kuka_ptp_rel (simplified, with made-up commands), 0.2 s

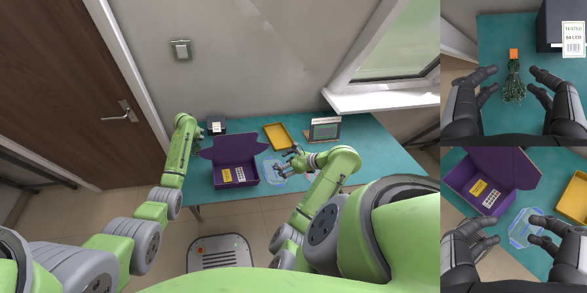R joints 45 -27 49 96 94 -143 78, 408 -323 178, 44 37 -82, 64 -77 0, 46, tips 18 -31 131, 18 31 131, -18 31 131, -18 -31 131. L joints -14 23 9 73 24 -94 127, 670 69 106, 45 -4 -89, -9 -100 0, 52, tips 18 34 147, 18 -34 147, -18 -34 147, -18 34 147. Torso joints 755. Base. Camera 103 -10 810, 56 -7 -83, -12 -99 0

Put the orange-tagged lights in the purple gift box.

L: PTP_REL {A1 0.04, A2 3.79, A3 -3.54, A4 -6.60, A5 -3.66, A6 7.97, A7 -1.83}
L: GRIP(52.0)
